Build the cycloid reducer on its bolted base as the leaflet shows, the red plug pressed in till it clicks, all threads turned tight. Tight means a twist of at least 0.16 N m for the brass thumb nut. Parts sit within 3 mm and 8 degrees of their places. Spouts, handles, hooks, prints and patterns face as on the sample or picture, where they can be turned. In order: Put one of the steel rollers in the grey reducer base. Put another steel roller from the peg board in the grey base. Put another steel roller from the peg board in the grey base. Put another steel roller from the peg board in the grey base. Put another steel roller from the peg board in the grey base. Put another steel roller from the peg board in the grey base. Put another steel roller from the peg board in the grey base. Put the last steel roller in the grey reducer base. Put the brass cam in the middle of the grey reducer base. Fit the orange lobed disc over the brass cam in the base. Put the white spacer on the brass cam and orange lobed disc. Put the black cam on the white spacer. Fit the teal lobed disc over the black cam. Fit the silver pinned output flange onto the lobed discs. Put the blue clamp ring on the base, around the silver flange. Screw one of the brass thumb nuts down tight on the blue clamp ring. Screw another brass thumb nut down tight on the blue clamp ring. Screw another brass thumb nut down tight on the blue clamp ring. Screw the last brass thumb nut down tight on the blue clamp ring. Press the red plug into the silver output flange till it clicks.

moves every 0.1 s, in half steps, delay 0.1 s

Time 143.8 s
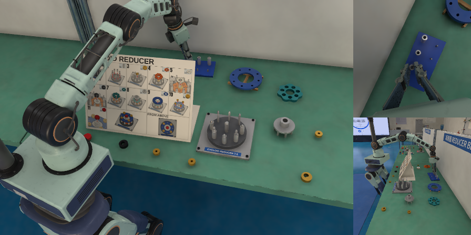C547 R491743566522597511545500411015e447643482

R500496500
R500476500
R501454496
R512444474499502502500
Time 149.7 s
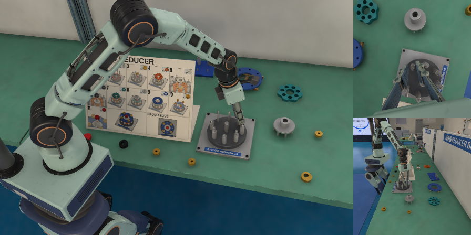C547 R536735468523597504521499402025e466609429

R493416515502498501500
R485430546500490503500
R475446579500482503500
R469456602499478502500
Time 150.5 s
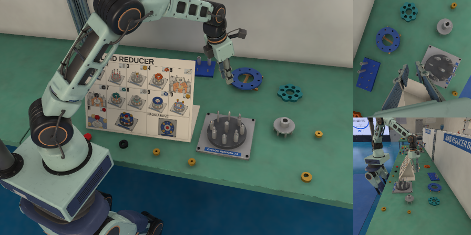C547 R526712498519598509542500409025e458603433

R461524614501478498500
R459534615501478498500
R462540609502478497500
R459542610504478498500
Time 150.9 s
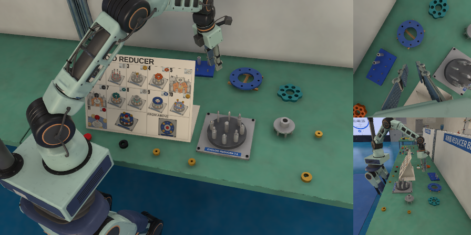C547 R517717523517598511557499418028e460611446

R459542610504478498500
R459542610502478497500
R460544608501478498500
R463540600503480500500
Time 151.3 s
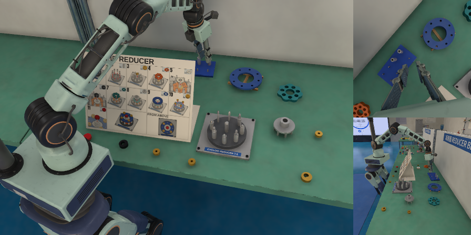C547 R507726546516597515570500428028e459623461

R469538587504482498500
R478534559502486497500
R489530527
R498518509
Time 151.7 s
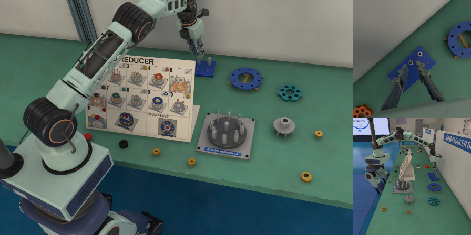C547 R501735562515597518578499437028e457637473

hold
hold
hold
hold
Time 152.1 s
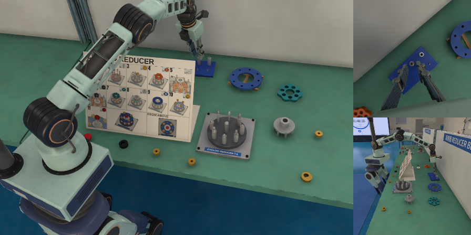C547 R501736562515597518577500437028e457639474

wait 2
R504514505
R507528510
R505534509
R502528504500500500495
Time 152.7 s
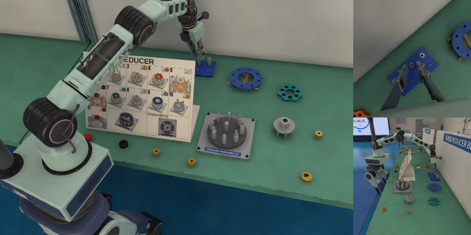C547 R502739563515597518577500437028e457642475

R500518500
R500510500502500501472
hold
R501500498500500500500
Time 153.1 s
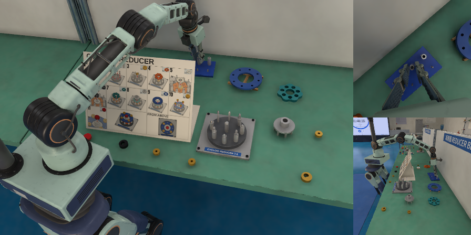C547 R502743564515597519578500437017e457645476

hold
hold
hold
R500496500
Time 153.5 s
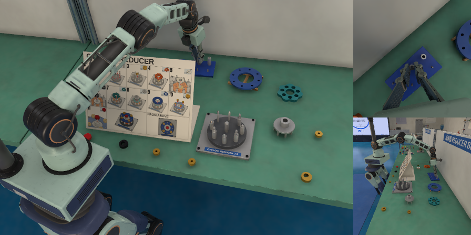C547 R502743564515597519578500437015e457645476

R500478500
R501456498
R507444480e508460476
R514444458
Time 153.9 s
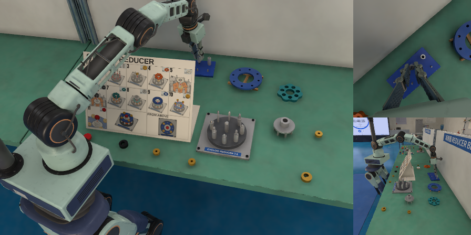C547 R503738564515597519577500437015e457643475

R525446428499500502500
R531448408
R536452397498500503500
R535452398
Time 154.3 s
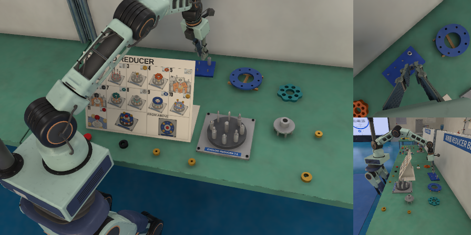C547 R508727550515597519578500437015e461628463

R536454397498502503500
R536454397
R535458398498500503500
R536464394e506464426
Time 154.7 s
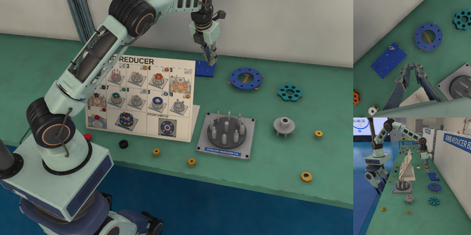C547 R515717528514597518577501436015e462614446

R535478388e504468425
R532492389e502472428
R527510387e500476432
R522522386500500500500e497480435
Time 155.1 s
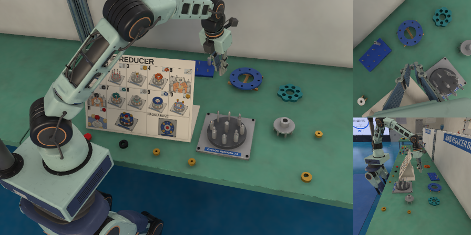C547 R523712504513598517577501436015e463607430

R516528391501502498500e495482438
R512532396500502497500e497486442
R507534419
R506536446500500500500
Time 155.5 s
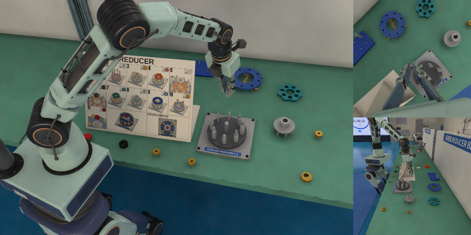C547 R527717480515597518577500436015e462603416

R502536474
R500532493
R500518500
R500506500
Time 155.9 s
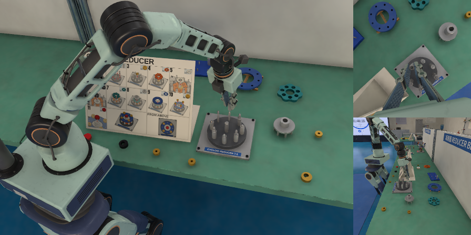C547 R528725473515597518577501436015e464604413

hold
hold
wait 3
R499508502
R499516502
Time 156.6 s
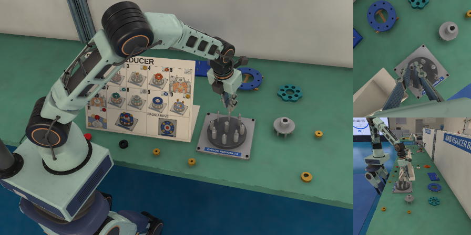C547 R528726473515597518577500436015e465605413

R499524502
R500530500
R500540500501500498500
R500546500
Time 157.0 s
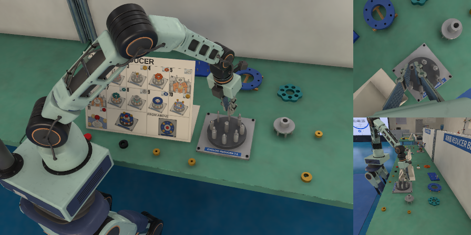C547 R528732473515597518577500436015e467607415

R500540500
R502524501
R502510501
hold
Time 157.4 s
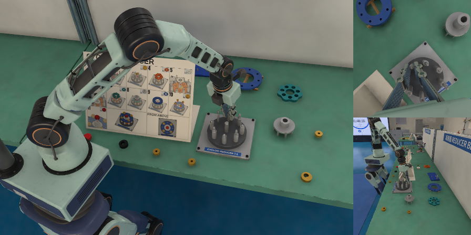C547 R527739473515597519577500436015e470610416

hold
R500500500
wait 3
R500500500500500500510
hold
hold
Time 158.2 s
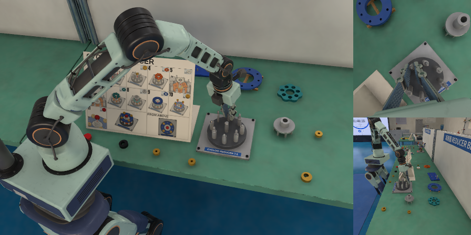C547 R527739473515597519577500436018e470610416

hold
R500490500
R500466500
R502440501
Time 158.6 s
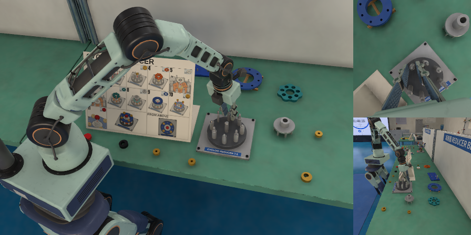C547 R527737473515597519577500436025e469610416

R501424506
R504434521500498500500
R511468554500494500500
R517504589502490501500
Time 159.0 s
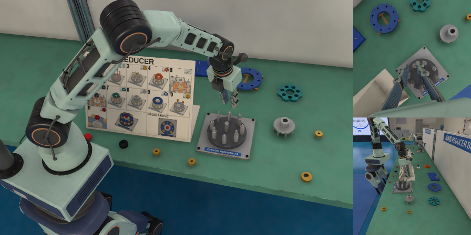C547 R528723476516597519577500437025e464604415

R522522613502490501500
R523522621503490500503
R519522623503488500500
R509520623504490498500e525564569
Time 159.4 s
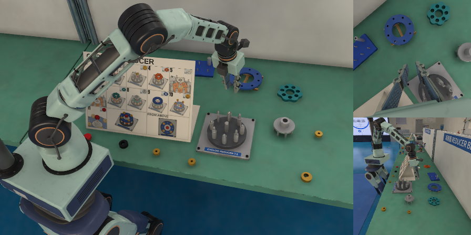C547 R533727500513597521582502443028e471614427

R490518621
R472514622504500495500
R458510617504502495500
R448508617505504494500
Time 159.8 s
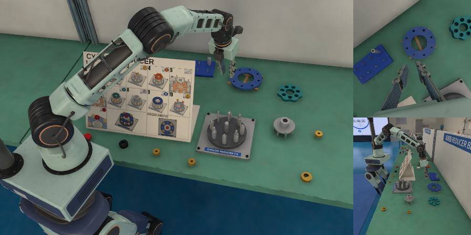C547 R529731526513596523584502445028e473626443

R445508614505506494500
R443508610504506495500
R449508599502506497500
R459510580502504497500
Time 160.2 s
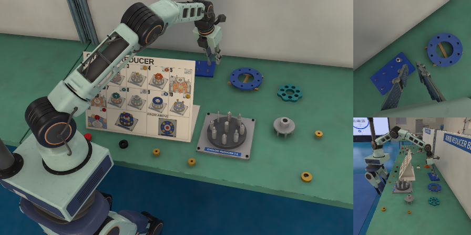C547 R517732550517595524581500442028e465632460

R475518549
R489520521
R498514506503500500500
hold
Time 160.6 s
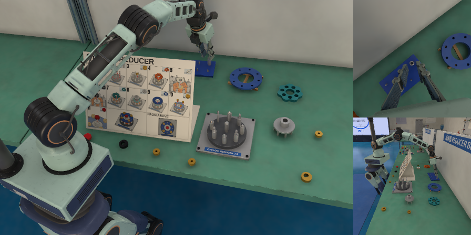C547 R512736560518595525581500441028e461638469

hold
hold
R500500500
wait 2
R505506506
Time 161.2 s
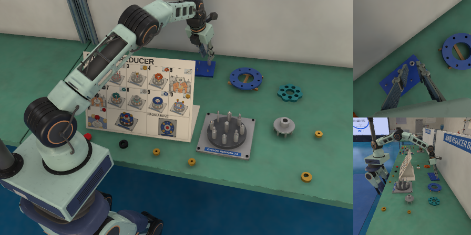C547 R512736560518595526581500441028e461638469

R510514510
R505524509
R502526504
R502522501
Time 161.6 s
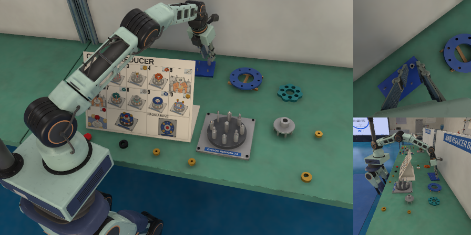C547 R513740561518595526581500441028e461642470

R502518501500500500495
R499512502
R497506500500500500474
R500502500
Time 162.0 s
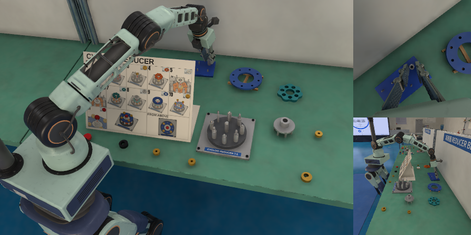C547 R513743561518595525581500441021e462644471

hold
hold
hold
hold
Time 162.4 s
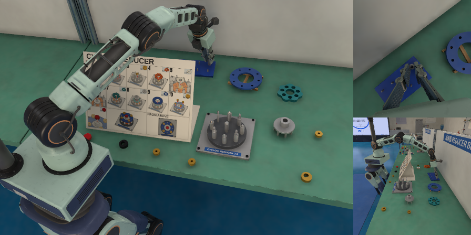C547 R514743561518595526581500441015e462645471

R500496500
R500478500
R501456496
R507452480500496500500e509464475
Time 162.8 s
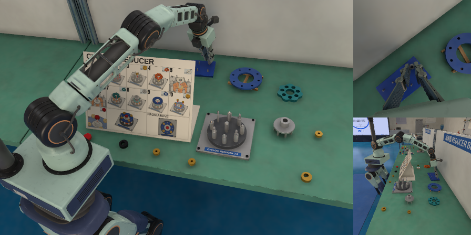C547 R514740561518595526581500441015e462643471

R517460458500492500500e521458456
R533470424499484502500
R540478402500478503500
R545482389500476503500
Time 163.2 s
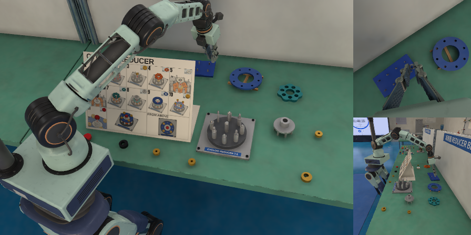C547 R518732550516595527585500448015e465634462

R541484388499478504500
R536484387498478503500
R529484384499480502500
R513480384500486500500
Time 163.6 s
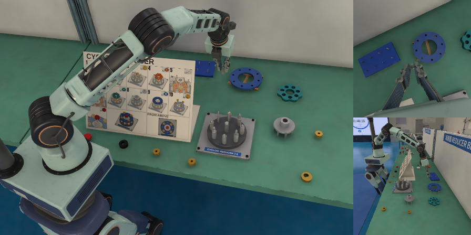C547 R527728525510595529593501463015e473626442

R499478383499490502500
R487476382499492502500e489452403
R479476386500494500500e481452407
R471478387500494500500
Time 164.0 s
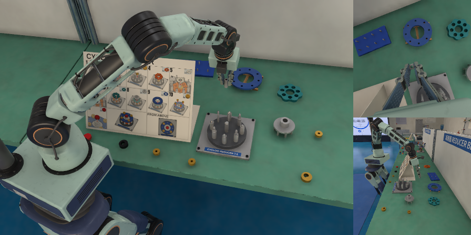C547 R527724500509595531595501470015e473615421

R464480392
R465486398497498500500
R469492413498498499500
R478506443
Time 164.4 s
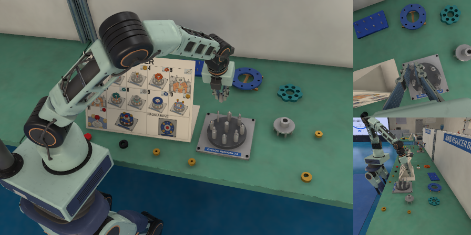C547 R520720477509595531596500473015e465605404

R489518469
R497516490
R500506500
hold
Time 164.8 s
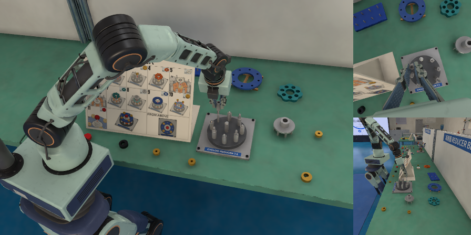C547 R517722471509595531596500473015e462603399

R500500500
hold
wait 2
R500508500499500502500
R500518500
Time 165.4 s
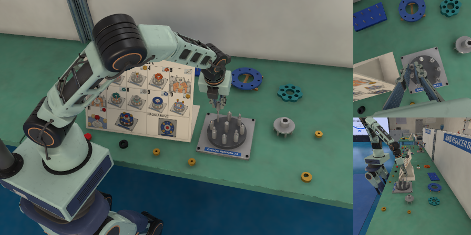C547 R517722471509595530596500473015e462603399

R500522500
R500520500
R497514500
R497508500
